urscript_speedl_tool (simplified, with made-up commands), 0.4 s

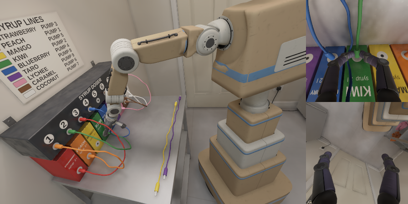R 696 324 954, 0 100 0, -97 0 -25, 126, tips 0 -74 146, 0 74 147. L -395 556 566, -53 84 14, -26 0 -97, 8, tips 0 13 145, 0 -12 146. Base. Camera 609, -13 57 81, 98 22 0

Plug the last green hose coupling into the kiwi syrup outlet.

right: speedl(in_tool([0.001, -0.003, 0.001, 0.00, 0.00, 0.00]), a=5)
right: rq_move(0)
right: set_thumb([0.000, 0.000, 0.000])
right: set_index([0.000, 0.000, 0.000])
left: speedl(in_tool([-0.017, -0.001, 0.010, 0.00, 0.00, 0.00]), a=5)
left: rq_move(255)
left: set_thumb([0.000, -0.024, -0.021])
left: set_index([0.000, 0.031, -0.033])
set_base([0.000, 0.000, 0.000])
